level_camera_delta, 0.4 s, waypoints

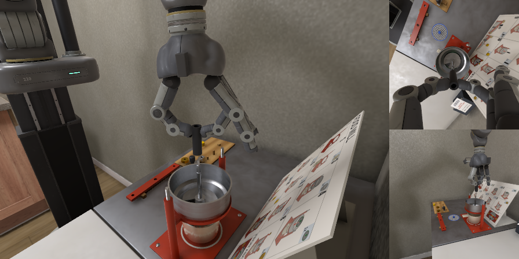R -2 169 354, 4 100 0, 98 -4 -18, 12, tips 0 -20 157, 30 102 174, 0 15 159, -30 96 176. Base. Camera 426, -2 41 91, 100 5 0

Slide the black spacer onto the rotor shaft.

R500558502500500500488t500508497i500507495m500488494r500500500 B500500500
